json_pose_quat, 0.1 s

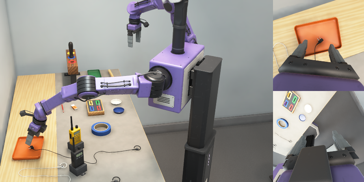R 448 -317 411, 0 0 -100, 0 -100 0, 94. L 662 422 78, 39 7 -92, 17 -99 0, 73. Base. Camera -506 1592 1161, 39 -80 -45, -89 -45 2
{"right": {"position": [0.448, -0.317, 0.411], "rotation": [0.000, 1.000, 0.000, 0.000], "gripper": 0.094}, "left": {"position": [0.662, 0.422, 0.078], "rotation": [0.018, -0.976, -0.083, -0.201], "gripper": 0.073}, "base": [0.000, 0.000, 0.000]}

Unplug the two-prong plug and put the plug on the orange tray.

{"left": {"position": [0.650, 0.420, 0.136], "rotation": [0.017, -0.976, -0.083, -0.200], "gripper": 0.088}}
